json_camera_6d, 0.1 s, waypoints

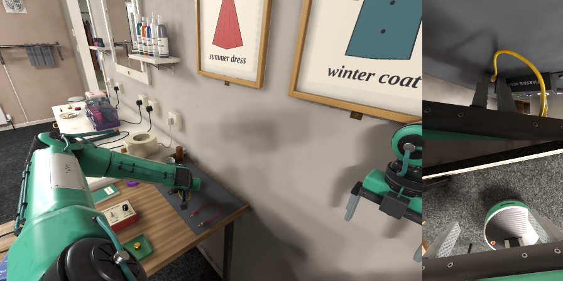R 348 189 433, 0 89 45, 61 36 -70, 110. L -89 209 945, 11 36 93, -99 -8 15, 14. Camera 632, 0 -89 -45
{"right": {"position": [0.348, 0.189, 0.433], "rotation": [0.789, -0.278, 0.549, 0.615, 0.355, -0.704], "gripper": 0.110}, "left": {"position": [-0.089, 0.209, 0.945], "rotation": [-0.127, 0.929, -0.346, -0.986, -0.080, 0.149], "gripper": 0.014}}

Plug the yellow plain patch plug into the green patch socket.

{"right": {"position": [0.348, 0.189, 0.433], "rotation": [0.789, -0.279, 0.548, 0.615, 0.356, -0.704], "gripper": 0.110}, "left": {"position": [-0.088, 0.210, 0.945], "rotation": [-0.128, 0.929, -0.346, -0.986, -0.080, 0.149], "gripper": 0.000}}
